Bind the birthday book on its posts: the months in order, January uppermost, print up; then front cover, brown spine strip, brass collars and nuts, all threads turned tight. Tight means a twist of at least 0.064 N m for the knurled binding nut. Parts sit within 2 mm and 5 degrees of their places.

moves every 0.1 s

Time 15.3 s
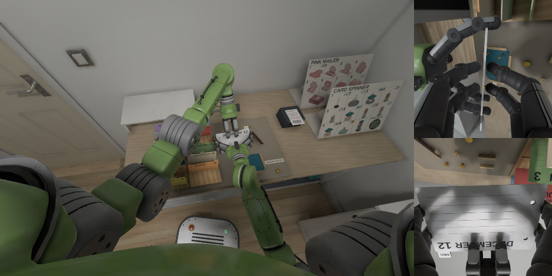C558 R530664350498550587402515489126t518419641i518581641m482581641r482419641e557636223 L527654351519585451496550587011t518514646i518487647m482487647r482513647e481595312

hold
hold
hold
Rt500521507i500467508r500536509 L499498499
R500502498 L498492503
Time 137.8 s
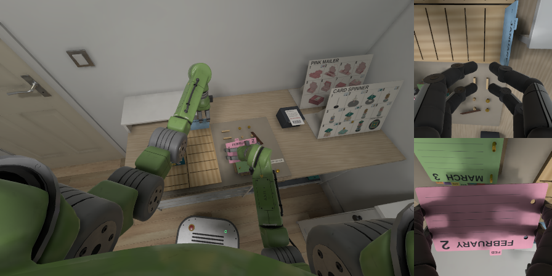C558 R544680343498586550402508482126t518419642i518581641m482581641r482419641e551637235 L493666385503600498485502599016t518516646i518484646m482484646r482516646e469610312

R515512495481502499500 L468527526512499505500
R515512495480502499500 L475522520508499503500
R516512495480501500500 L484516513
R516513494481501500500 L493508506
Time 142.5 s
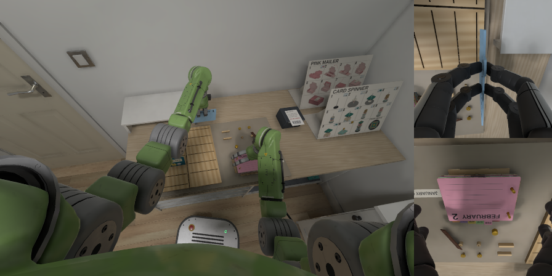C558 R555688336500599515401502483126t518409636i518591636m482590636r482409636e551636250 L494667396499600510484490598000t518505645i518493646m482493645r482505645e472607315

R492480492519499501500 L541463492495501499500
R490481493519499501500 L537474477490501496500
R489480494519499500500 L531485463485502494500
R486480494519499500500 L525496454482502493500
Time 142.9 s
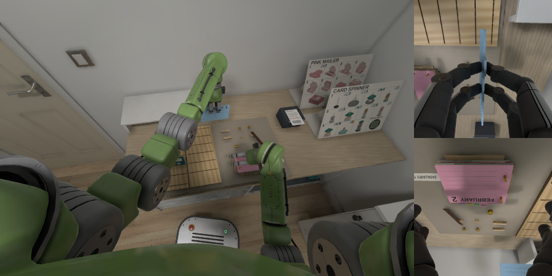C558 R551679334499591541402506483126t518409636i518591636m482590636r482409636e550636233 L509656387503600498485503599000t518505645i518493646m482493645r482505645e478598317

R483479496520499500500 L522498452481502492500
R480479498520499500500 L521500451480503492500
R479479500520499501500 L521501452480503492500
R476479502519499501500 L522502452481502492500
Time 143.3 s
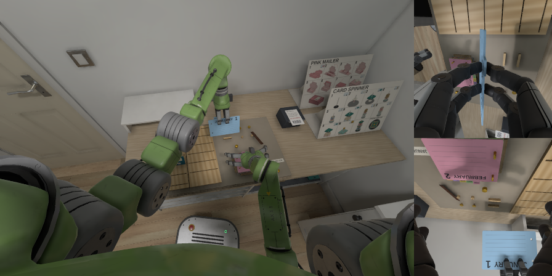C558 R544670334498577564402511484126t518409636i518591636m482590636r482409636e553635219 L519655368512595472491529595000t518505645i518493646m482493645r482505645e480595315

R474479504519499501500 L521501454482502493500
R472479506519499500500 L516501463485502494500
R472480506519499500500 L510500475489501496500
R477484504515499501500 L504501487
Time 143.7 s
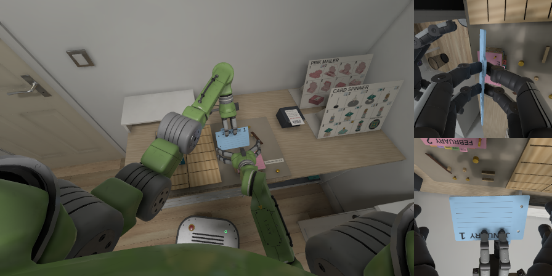C558 R533661337497558582402514487126t518409636i518591636m482590636r482409636e560634214 L526655353519587454496548588000t518505645i518493646m482493645r482505645e481593313

R484489502510499501500e507499499 Le500504501
R492495501e504497501 L498500498499500499500
R497498500502500500500e501498501
hold
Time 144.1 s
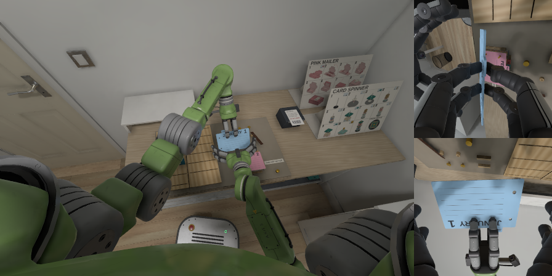C558 R529658338496550587402515487126t518409636i518591636m482590636r482409636e563634214 L527656352520585452496550587000t518505645i518493646m482493645r482505645e481594313

hold
R500502504499500500500
R501506510498500500500
R502510519497500499500
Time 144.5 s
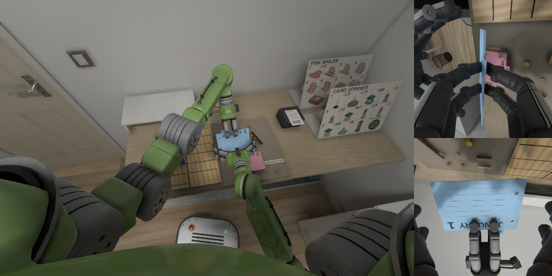C558 R529659340496551586402515487126t518409636i518591636m482590636r482409636e561635216 L527656352520585452496550587000t518505645i518493646m482493645r482505645e481594313

R502513525496500499500
R502512523496500499500
R501508515497500499500
R500503506
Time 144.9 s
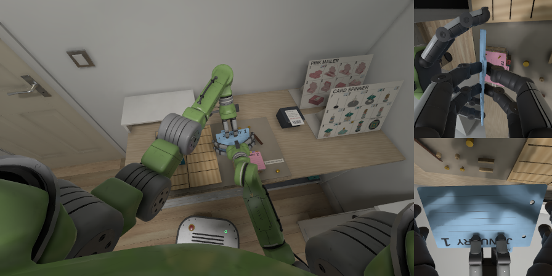C558 R530664349497555583402515486126t518409636i518591636m482590636r482409636e556638224 L527656352520585452496550586000t518505645i518493646m482493645r482505645e481594312

R500500501 L500499498
hold
Rt500504503i500498502m500498502r500503503
Rt500509507i500492506m500493506r500509507 Lr500472482
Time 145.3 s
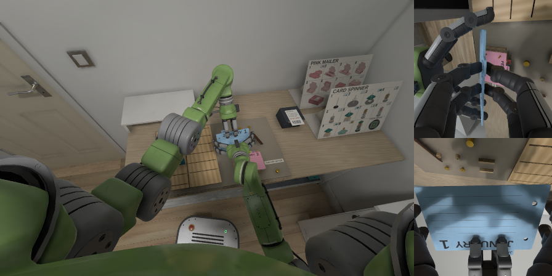C558 R530665350497555583402515486126t518410637i518590636m482590636r482409636e556638225 L527656352520585452496550587000t518505645i518493646m482493645r482505645e481594313

Rt500512508i500488508m500489508r500513508
Rt500506504i500494504m500492505r500508505
Rt500501500i500498501m500497501r500504502
Rt500509503i500485506m500484506r500517507
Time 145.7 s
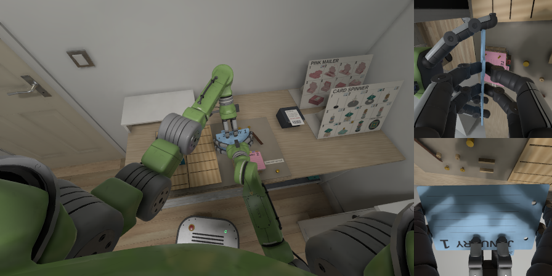C558 R530665350497556583402515486126t518417642i518585640m482585640r482415641e556638224 L527656352520585452496550586000t518505645i518493646m482493645r482505645e481594313

Rt500520507i500470510m500470510r500532510
Rt500526507i500460510m500460510r500543510
Rt500525507i500461510
R499500500m500461510
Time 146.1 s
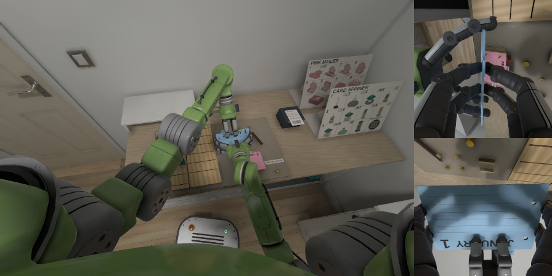C558 R530665350497555583402515486126t518421642i518582641m482582641r482419642e556638224 L527656352520585452496550587000t518505645i518493646m482493645r482505645e481594313

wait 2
Lt500484491i500524486m500523487r500478488
Lt500494497i500509496m500508496r500492496
Lt500501500i500499500m500499500r500501500
Lt500501500i500499500m500499500
Lt500501500i500498500m500499500r500501500
Lt500501500i500498500m500498500r500501500
Lt500505500i500495500m500494500r500505500
Lt500508500i500494500r500507500
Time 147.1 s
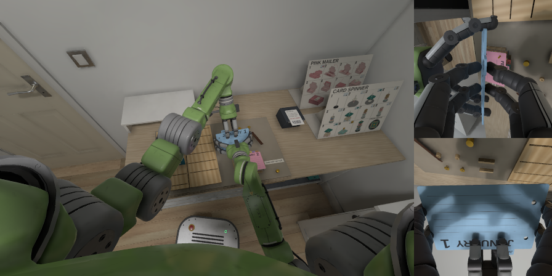C558 R530665350497555583402515486126t518420642i518582641m482582641r482419642e556638224 L527656352520585452496550586005t518510646i518489646m482489646r482510646e481594313

Lr500507500
Lt500503500m500497500r500504500
hold
Lm500499501
L499498500r500500501
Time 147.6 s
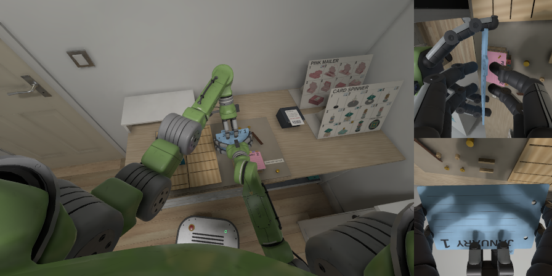C558 R530665350497556583402515486126t518420642i518582641m482582641r482419642e556638225 L527656352520585452496550586015t518516646i518485646m482484646r482516646e481594313

R500502497 L497493503
R501505495 L494485508
R502510492499500500500 L487477513502500501500
R505513491497501500500 L479475513503500501500e492487505
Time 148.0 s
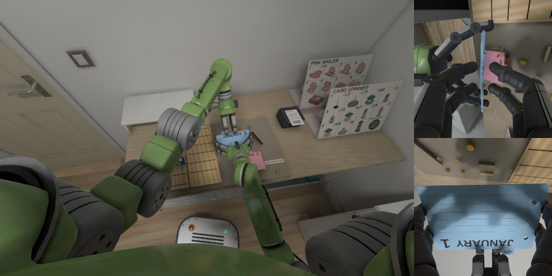C558 R531667348497556583402515486126t518420642i518582641m482582641r482419642e556638223 L524651355519586452496549587015t518516646i518485646m482484647r482516647e480590315

R510515491491501500500e500499497 L467488502506500503500e483504488
R514515492484501500500e491502510 L456506490509499504500
R516513494480501500500 L451517481510499505500
R516512494480501500500e493503515 L450517480510499505500e474521460
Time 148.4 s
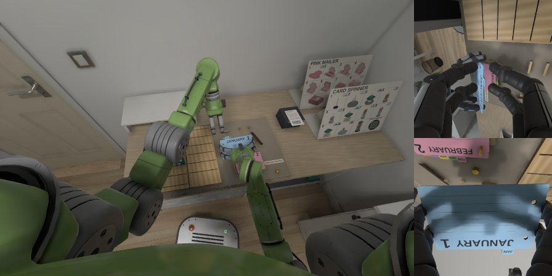C558 R536674345498570571402512485126t518420642i518582641m482582641r482419642e554639225 L509651354516591463493539592015t518516646i518485646m482484647r482516647e472597305

R517513495480501500500 L451517480509499505500
R518514495479501499500 L451518481509499505500
R518514496479501499500 L451519482510499505500
R518514495479501499500 L451519482510499505500
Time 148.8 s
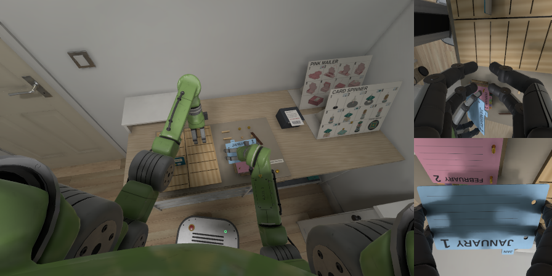C558 R544681343499587549402508483126t518420642i518582641m482582641r482419642e551639236 L489659347511597476489525596015t518516646i518485646m482484647r482516647e462607288

R518514495479502500500 L452518481510499505500
R517513495479502500500 L452518481510499505500
R517515494480501500500 L452518481510498505500
R517517495480501499500 L452519481510498505500
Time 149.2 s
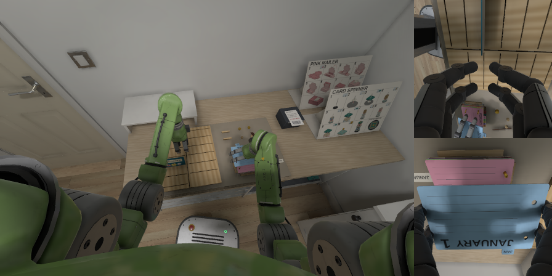C558 R551687340499598522402503483126t518420642i518582641m482582641r482419642e551638250 L469666341505599491485510598015t518516646i518485646m482484647r482516647e455618271

R516523495482501499500 L454521483508499505500
R513526497485501499500 L458522485506500504500
R508524497490501500500 L468519490
R504516498 L480514493
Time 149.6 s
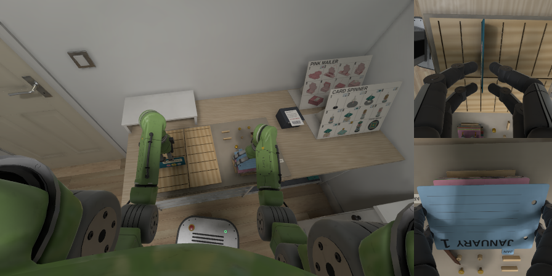C558 R556697338500600501401500484126t518420642i518582641m482582641r482419642e552637261 L452675335501600500484500599015t518516646i518485646m482484647r482516647e452626259

R501508498 L491507497
hold
Le500483497
Le500482497
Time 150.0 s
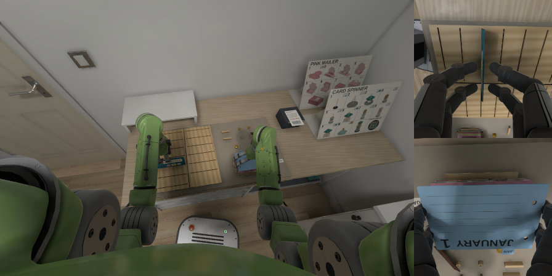C558 R557700338500600500401500484126t518420642i518582641m482582641r482419642e552637261 L450677335500600500484500599015t518516646i518485646m482484647r482516647e452626258

Le500484497
Le500486497
Le500486497
Le500486497
Le500486497
R501499500t500525508r500539510 Le500486497
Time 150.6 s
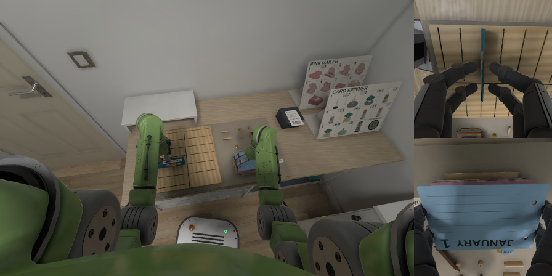C558 R557700338500600500401500484126t518420642i518582641m482582641r482419642e552637261 L450677334500600500484500599015t518516646i518485646m482484647r482516647e452625258

Le500486497
Le500486497
Le500486497
Le500486497
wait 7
R500503499498499499500e500506504 L499505499e500507500
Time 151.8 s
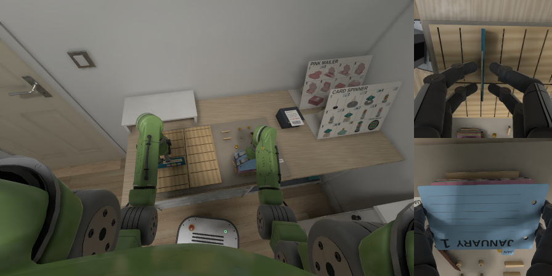C558 R557700338500600500401500484126t518420643i518582641m482582641r482419642e552637261 L450677334500600500484500599015t518516646i518485646m482484647r482516647e452625258

R500507499497499499500t500519506i500471509m500472509r500529509 L499512499
R499509499t500506502i500491504m500491504r500509504 L500522499
R500506500t500501500i500499500m500499500r500501500 L500526500501499500500t500498501i500502501m500503500r500496500
R500506499t500501501i500499501m500499501r500501501 L500525499t500496501i500504501m500505500r500494500
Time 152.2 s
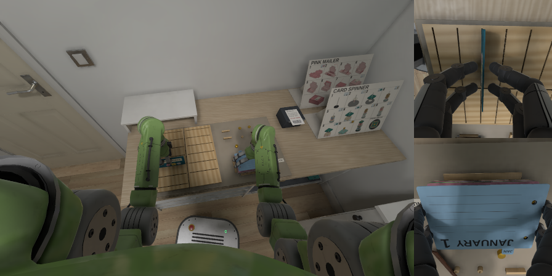C558 R557701338501600497401500483126t518419642i518584640m482584640r482417641e552637263 L450683334500600500484500599015t518515647i518485646m482485647r482515647e452628258

R500505498500500500500t500499500i500500501m500500501r500501500 L500516499t500495500i500505500m500506500r500494500
R500505498t500505503i500492504m500492504r500509504 L500507499t500494500i500506500m500506500r500494500
R500504499i500490504m500490504 L500502499t500494500i500506500m500506500r500494500
Rt500502500i500497501m500497501r500502501 Lt500494500i500506500m500506500r500494500
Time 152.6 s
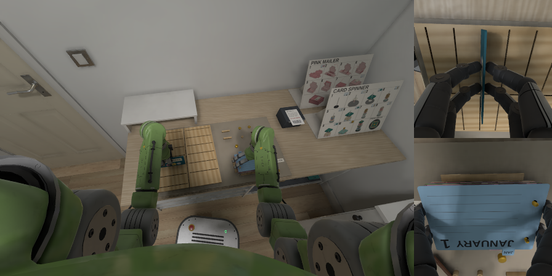C558 R557703338501600497401500483126t518418642i518584640m482584640r482417641e552637263 L450688335500600500483500599002t518509647i518491647m482491647r482508647e452629257

Rt500499499i500502499m500501499r500498499 Lt500496498i500506497m500506497r500493497
Rt500498499i500503499m500503499r500498499 Lt500488493i500518490m500519489r500481489
Rt500498498i500503498m500503498r500497498 Lt500480488i500528482m500529481r500471481
Rt500497498i500503498m500503498r500497498 Lt500478487i500531480m500532479r500468479
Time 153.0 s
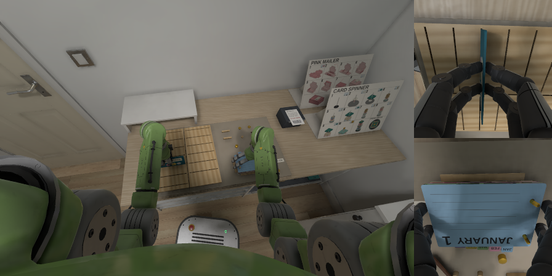C558 R557703338501600497401500483126t518417641i518587639m482587639r482415640e552637263 L450688335500600500483500599000t518506646i518494646m482494646r482506646e452629257

Rt500493495i500505496m500505496r500494496
Ri500503498m500503498 Li500530481
Ri500502498m500502498
hold
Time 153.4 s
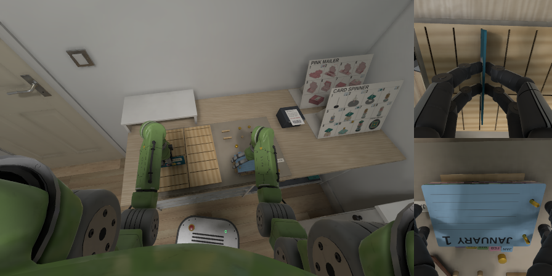C558 R557703338501600497401500483126t518410636i518591635m482591635r482409636e552637263 L450688335500600500483500599000t518506646i518494646m482494646r482506646e452629257

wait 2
R500498499 L500498499
R500491499 L500491499
R500481499 L501481499
R498469497504500500500 L508468500
